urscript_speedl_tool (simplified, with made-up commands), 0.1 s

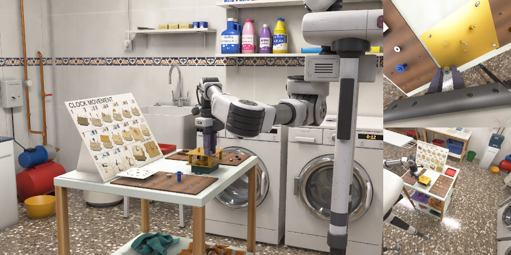R 63 322 1495, 0 100 0, 66 0 76, 21. Base. Camera 403, 0 16 99, 100 0 0

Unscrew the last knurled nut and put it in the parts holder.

speedl(in_tool([0.000, 0.000, 0.000, 0.00, -0.01, 1.10]), a=5)
rq_move(255)
set_base([0.000, 0.000, 0.00])
